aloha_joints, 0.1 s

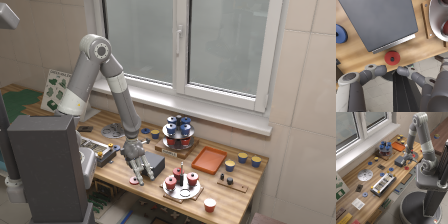R joints 46 25 -7 143 10 15 75, 256 -257 75, 0 0 -100, -82 -57 0, 23, tips 0 -25 158, 30 125 157, 0 22 160, -30 125 157. Torso joints 785. Base. Camera -1019 -420 1098, 88 -1 -48, -1 -100 0
[0.800, 0.434, -0.125, 2.489, 0.181, 0.261, 1.309, 0.15, 0.000, -0.025, 0.158, 0.030, 0.125, 0.157, 0.000, 0.022, 0.160, -0.030, 0.125, 0.157, 0.785, 0.000, 0.000, 0.000]

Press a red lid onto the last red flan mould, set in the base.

[0.810, 0.437, -0.120, 2.488, 0.185, 0.257, 1.305, 0.15, 0.000, -0.024, 0.158, 0.030, 0.124, 0.158, 0.000, 0.022, 0.160, -0.030, 0.125, 0.157, 0.785, 0.000, 0.000, 0.000]
